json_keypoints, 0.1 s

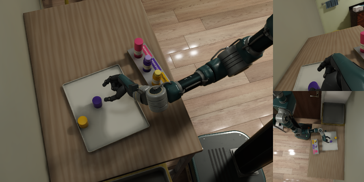R 627 -214 926, 82 0 -57, 0 -100 0, 30, tips 15 16 124, 15 78 126, 6 44 74, -10 40 66, -21 40 59. Camera 614 297 1896, -9 -45 -89, -99 16 2
{"arm": {"points": [528.2, -213.7, 994.5, 626.7, -188.7, 926.0, 626.5, -239.0, 925.9], "thumb": [15.2, 15.6, 124.5], "index": [14.7, 78.4, 125.6], "middle": [6.1, 43.6, 73.9], "ring": [-9.8, 40.5, 65.8], "little": [-21.0, 39.6, 59.2]}}

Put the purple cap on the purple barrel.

{"arm": {"points": [532.9, -213.9, 989.0, 631.4, -188.7, 920.3, 631.3, -239.3, 920.2], "thumb": [14.9, 15.6, 124.4], "index": [14.6, 78.5, 125.6], "middle": [6.5, 43.2, 74.0], "ring": [-9.8, 40.5, 65.7], "little": [-20.7, 39.5, 59.3]}}
